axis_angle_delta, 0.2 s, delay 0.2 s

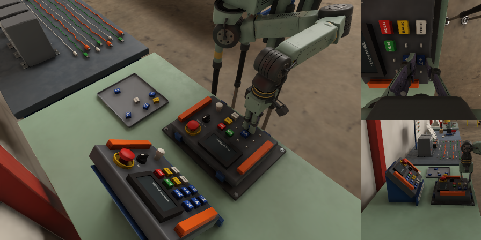R 463 324 81, 0 0 -100, -100 3 0, 24. Base. Camera 962 545 716, -41 -49 -77, -74 67 -3

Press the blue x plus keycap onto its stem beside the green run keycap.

position: 1.5 -3.8 3.8; rotation: 0.00 -0.01 -1.00 8.3; gripper: 2.7
base: 0.0 0.0 0.0
